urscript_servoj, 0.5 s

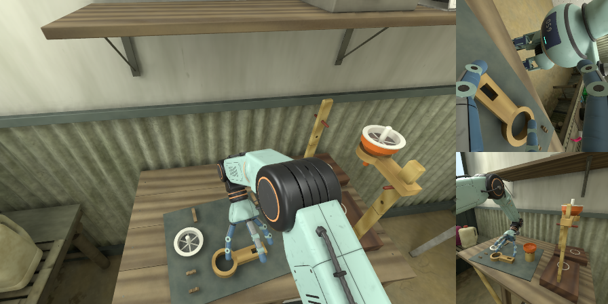R joints -34 56 73 -3 101 -117, 316 231 106, -68 -47 -56, -72 56 41, 142, tips 0 -81 146, 71 41 147, -71 41 147. Torso joints 282. Base. Head 16 43. Camera 52 233 738, 70 20 -68, 28 -96 0
servoj([-0.5950, 0.9861, 1.2722, -0.0558, 1.7555, -2.0439])
rq_move(0)
set_thumb([0.000, -0.081, 0.146])
set_index([0.071, 0.041, 0.147])
set_middle([-0.071, 0.041, 0.147])
set_torso([0.282])
set_base([0.000, 0.000, 0.0000])
set_head([0.2815, 0.7491])

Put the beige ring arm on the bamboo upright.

servoj([-0.5958, 1.0178, 1.2642, -0.0611, 1.7310, -2.0477])
set_thumb([0.000, -0.082, 0.146])
set_head([0.2815, 0.7515])
